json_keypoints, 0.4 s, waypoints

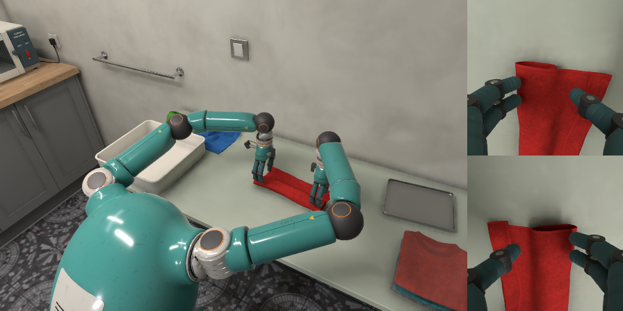R 563 -334 48, 0 0 -100, -100 0 0, 56, tips 0 -37 146, 12 36 147, -12 36 147. L 567 -101 47, 0 0 -100, 100 1 0, 56, tips 0 37 145, 12 -36 147, -12 -36 147. Base. Camera -268 -597 899, 63 48 -61, 57 -82 -6
{"right": {"points": [562.6, -333.4, 167.9, 600.8, -333.8, 48.0, 524.7, -333.7, 47.9], "thumb": [0.0, -37.5, 145.6], "index": [11.5, 35.6, 146.6], "middle": [-11.5, 35.8, 146.6]}, "left": {"points": [566.3, -100.3, 167.3, 604.7, -100.4, 47.4, 528.9, -100.8, 47.1], "thumb": [0.0, 37.2, 145.4], "index": [11.5, -35.7, 146.7], "middle": [-11.5, -35.7, 146.7]}, "base": [0.0, 0.0, 0.000]}

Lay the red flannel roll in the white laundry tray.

{"right": {"points": [561.4, -331.1, 138.0, 599.8, -331.3, 18.1, 523.7, -331.2, 17.9], "thumb": [0.0, -37.8, 145.6], "index": [11.5, 34.9, 146.7], "middle": [-11.5, 35.9, 146.5]}, "left": {"points": [566.5, -99.2, 136.7, 605.1, -99.2, 16.9, 529.2, -99.7, 16.5], "thumb": [0.0, 37.6, 144.9], "index": [11.5, -35.7, 146.8], "middle": [-11.5, -36.0, 146.8]}, "base": [0.1, -0.2, 0.000]}
